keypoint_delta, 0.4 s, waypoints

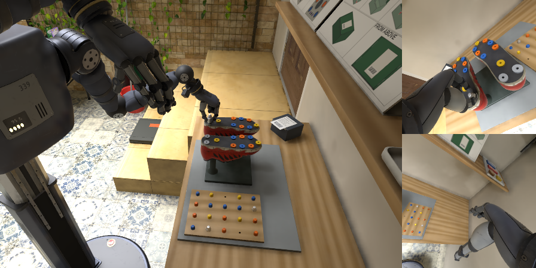R -107 230 415, 0 100 0, 89 0 -45, 96, tips 15 -12 123, 21 106 124, 4 106 125, -13 107 122, -28 104 102. L 38 624 907, 0 100 2, -99 -1 10, 4, tips 16 -32 124, 16 -58 125, 7 -45 63, -10 -43 56, -22 -41 51. Base. Camera 843, 0 61 79, 100 0 0

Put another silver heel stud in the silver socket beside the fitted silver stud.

R502500500499501500499501500 L500502498514501513489501485t501488497i502510496m500500500r500500500l500500500 B500500500
